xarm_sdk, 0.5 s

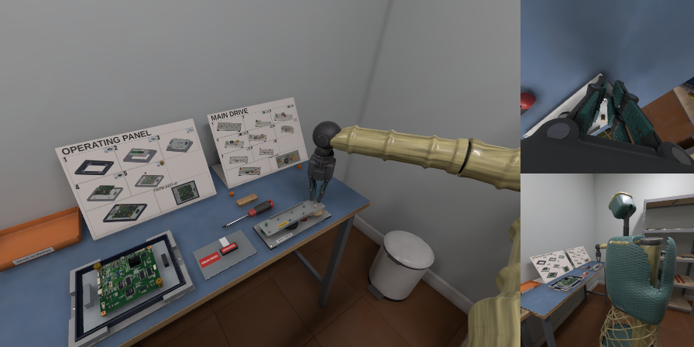R 671 -436 56, -1 0 -100, -67 -74 1, 13. Base. Head -20 35. Camera 133 -30 605, 77 -27 -58, -33 -94 0
arm.set_servo_cartesian([670.8, -436.5, 56.2, 179.7, 0.2, -42.4])
arm.set_gripper_position(98)
base.move(0.0, 0.0, 0.0)
head.move(-19.5, 35.5)

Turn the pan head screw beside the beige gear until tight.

arm.set_servo_cartesian([674.8, -421.9, 55.1, 180.0, 0.3, 17.4])
